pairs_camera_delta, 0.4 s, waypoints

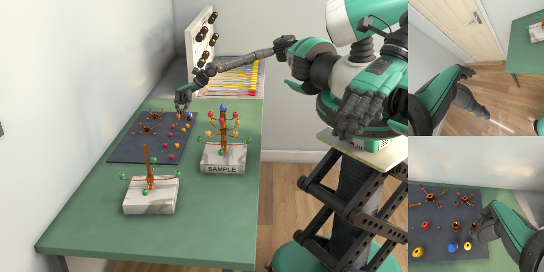R -104 -119 1678, -18 98 6, -88 -19 44, 5, tips 15 31 124, 16 59 125, 7 43 73, -10 40 65, -21 39 59. L 311 -25 751, 6 88 47, 86 -29 43, 96, tips 15 12 123, 21 -106 124, 4 -106 125, -13 -107 122, -28 -104 102. Base. Camera 1537, -6 -88 -47

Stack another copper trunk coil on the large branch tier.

R: position x=-6 y=-29 z=-45 rotation rx=-0.5 ry=+0.0 rz=+0.2 grip=-5 thumb thumb_x=+1 thumb_y=+15 thumb_z=-5 index index_x=+2 index_y=-13 index_z=-5 middle middle_x=+0 middle_y=+0 middle_z=-4 ring ring_x=+0 ring_y=+0 ring_z=-4 little little_x=+1 little_y=+0 little_z=-4 | L: position x=+0 y=+0 z=+0 | base forward=+0 left=+0 turn_left=+0.0
